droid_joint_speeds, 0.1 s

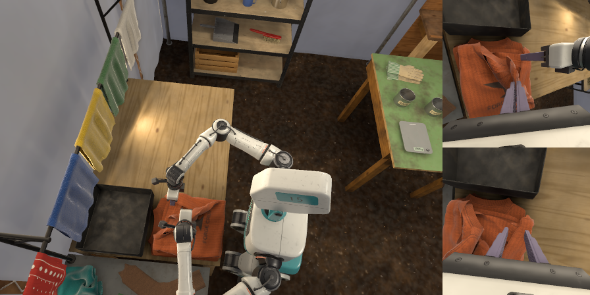R joints 94 20 -87 87 92 -87 -121, 506 -36 900, 9 11 -99, 13 -99 -10, 45. L joints 99 45 -79 116 -77 76 82, 414 62 985, 13 -42 -90, 12 -89 43, 4. Torso joints 283. Base. Camera 267 355 2304, 4 -45 -89, -98 -20 6

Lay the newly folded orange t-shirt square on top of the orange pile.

[-0.06, -0.06, -0.05, -0.02, -0.06, 0.02, 0.03, 0.67, 0.00, 0.00, 0.00, 0.00, 0.00, 0.00, 0.00, 1.00, 0.000, 0.000, 0.000, 0.00]
